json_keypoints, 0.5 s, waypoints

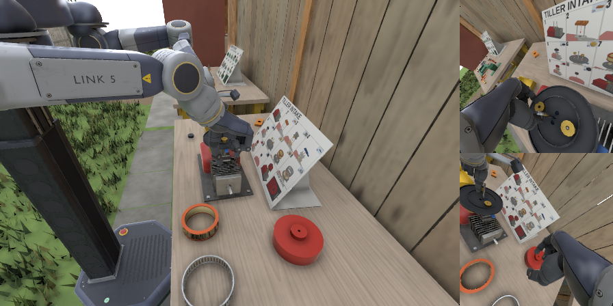R 465 -292 324, 0 1 -100, 91 42 0, 22, tips 15 21 124, 15 72 126, 6 44 74, -10 40 66, -21 39 59. L 505 45 230, 0 0 -100, -54 -84 0, 9, tips 15 -30 124, 16 -63 125, 7 -45 63, -10 -42 56, -22 -42 51. Base. Camera 380 -688 606, 18 81 -56, 98 -21 1
{"right": {"points": [464.7, -292.4, 443.5, 445.7, -300.4, 323.5, 483.5, -282.8, 323.6], "thumb": [14.8, 21.1, 124.2], "index": [15.1, 72.0, 125.5], "middle": [6.2, 43.5, 74.3], "ring": [-10.0, 40.4, 66.0], "little": [-21.5, 39.0, 59.5]}, "left": {"points": [504.3, 45.2, 349.6, 497.1, 33.3, 229.6, 512.7, 57.4, 229.7], "thumb": [15.3, -30.1, 123.7], "index": [15.7, -62.9, 124.8], "middle": [6.6, -44.6, 62.9], "ring": [-10.0, -41.6, 56.2], "little": [-21.8, -41.5, 51.1]}, "base": [0.0, 0.0, 0.000]}

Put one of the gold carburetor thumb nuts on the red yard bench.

{"right": {"points": [464.0, -291.5, 444.3, 445.1, -299.5, 324.2, 482.8, -282.0, 324.3], "thumb": [14.5, 21.7, 124.6], "index": [14.8, 72.2, 125.5], "middle": [6.1, 43.6, 74.4], "ring": [-10.0, 40.5, 66.2], "little": [-21.1, 39.0, 60.1]}, "left": {"points": [504.6, 45.0, 365.6, 499.4, 36.9, 245.6, 510.3, 53.7, 245.6], "thumb": [16.6, -36.0, 123.0], "index": [15.4, -59.1, 123.9], "middle": [6.5, -43.4, 64.4], "ring": [-10.8, -43.5, 55.4], "little": [-21.2, -40.7, 51.6]}, "base": [0.2, 0.0, 0.000]}
